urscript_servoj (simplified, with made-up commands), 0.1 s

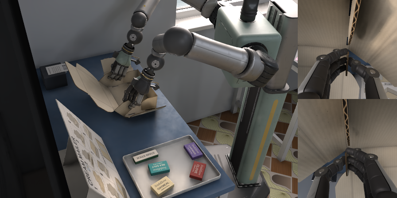R joints 114 41 -125 112 -47 -14 49, 612 -169 862, 49 16 -86, -32 95 -1, 0, tips 0 -9 144, 23 5 146, 0 5 146, -23 5 146. L joints 117 7 -121 113 -71 -13 120, 542 63 864, 49 15 -86, -30 95 -1, 0, tips 0 7 143, 23 -7 146, 0 -6 146, -23 -7 145. Torso joints 625. Base. Camera 599 1220 1820, -9 -78 -62, -99 11 1
right: servoj([1.9935, 0.7138, -2.1746, 1.9576, -0.8160, -0.2391, 0.8489])
right: rq_move(255)
right: set_thumb([0.000, -0.009, 0.144])
right: set_index([0.023, 0.005, 0.146])
right: set_middle([0.000, 0.005, 0.146])
right: set_ring([-0.023, 0.005, 0.146])
left: servoj([2.0338, 0.1301, -2.1035, 1.9741, -1.2381, -0.2196, 2.1005])
left: rq_move(255)
left: set_thumb([0.000, 0.007, 0.143])
left: set_index([0.023, -0.007, 0.146])
left: set_middle([0.000, -0.006, 0.146])
left: set_ring([-0.023, -0.007, 0.145])
set_torso([0.625])
set_base([0.000, 0.000, 0.0000])

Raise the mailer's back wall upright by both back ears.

right: servoj([1.9819, 0.6372, -2.1758, 1.8598, -0.9151, -0.0660, 0.8708])
right: set_thumb([0.000, 0.020, 0.126])
right: set_index([0.023, -0.007, 0.139])
right: set_middle([0.000, -0.012, 0.138])
right: set_ring([-0.023, -0.010, 0.139])
left: servoj([1.9901, 0.1831, -2.0815, 1.9100, -1.1911, -0.0786, 1.9906])
left: set_thumb([0.000, -0.018, 0.127])
left: set_index([0.023, 0.008, 0.139])
left: set_middle([0.000, 0.007, 0.139])
left: set_ring([-0.023, 0.009, 0.139])
set_torso([0.623])
set_base([0.000, 0.000, -0.0005])
